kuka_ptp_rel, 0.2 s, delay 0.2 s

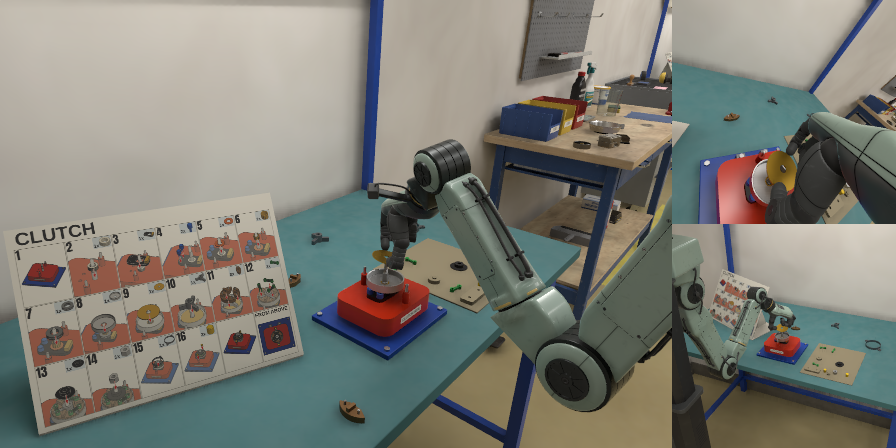R joints 11 13 122 -17 -99 31, 592 -138 138, 10 6 -99, 67 -74 2, 31, tips 21 22 131, 21 91 133, 8 54 78, -14 50 70. Torso joints 681. Base. Camera 134 635 587, 56 -73 -39, -79 -61 3

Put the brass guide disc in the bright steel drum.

PTP_REL {A1 0.09, A2 -0.02, A3 0.04, A4 0.07, A5 0.00, A6 -0.06}
GRIP(15.9)
